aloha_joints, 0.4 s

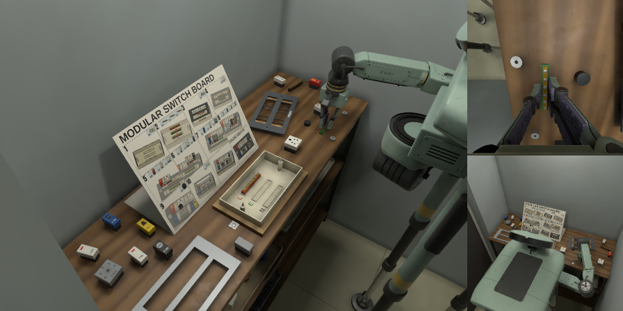R joints 106 97 -78 129 -77 95 -66, 502 -238 823, 0 0 -100, 100 0 0, 11. Torso joints 560. Base. Camera 235 741 1566, 41 -60 -69, -82 -57 1
[1.848, 1.693, -1.360, 2.245, -1.346, 1.659, -1.146, 0.10, 0.560, 0.000, 0.000, 0.000]

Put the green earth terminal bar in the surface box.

[1.846, 1.710, -1.325, 2.234, -1.311, 1.677, -1.147, 0.00, 0.560, 0.000, 0.000, 0.000]
